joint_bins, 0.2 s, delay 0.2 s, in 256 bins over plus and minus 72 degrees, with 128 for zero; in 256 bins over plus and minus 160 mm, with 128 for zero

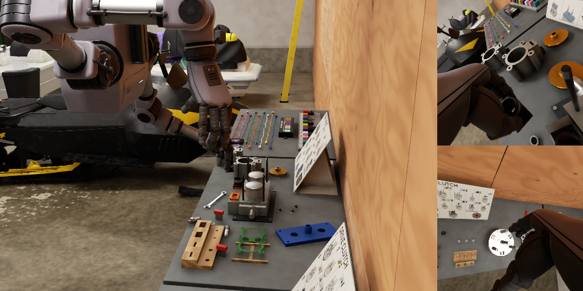R joints 1 118 97 -71 82 -137, 377 -456 1452, -40 23 -89, 71 -54 -46, 96, tips 15 -12 123, 26 105 124, 5 106 125, -16 106 122, -40 102 103. L joints -17 34 79 -4 -67 104, 273 622 927, 1 0 -100, 5 -100 0, 26, tips 16 -27 124, 22 -68 125, 5 -67 125, -12 -43 55, -28 -40 50. Torso joints 698. Base. Camera 568 -1413 1753, -15 93 -33, 99 16 -2

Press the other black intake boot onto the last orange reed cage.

128 128 128 128 128 128 255 128 128 128 128 128 128 128 128 128 128 128 128 128 128 128 129 118 136 117 124 119 28 128 128 128 128 128 128 128 128 128 128 128 128 128 128 128 128 128 128 128
